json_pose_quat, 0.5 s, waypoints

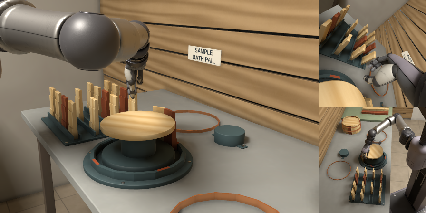R 366 -270 144, 6 2 -100, 83 55 6, 20, tips 13 23 104, 20 56 105, 6 55 105, -8 34 55. Base. Camera -395 -772 380, 84 46 -29, 48 -88 0
{"arm": {"position": [0.366, -0.270, 0.144], "rotation": [0.023, 0.471, 0.881, 0.024], "gripper": 0.020, "thumb": [0.013, 0.023, 0.104], "index": [0.020, 0.056, 0.105], "middle": [0.006, 0.055, 0.105], "ring": [-0.008, 0.034, 0.055]}, "base": [0.000, 0.000, 0.000]}

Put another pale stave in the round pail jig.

{"arm": {"position": [0.365, -0.179, 0.144], "rotation": [0.012, 0.168, 0.985, 0.032], "thumb": [0.012, 0.023, 0.104]}}
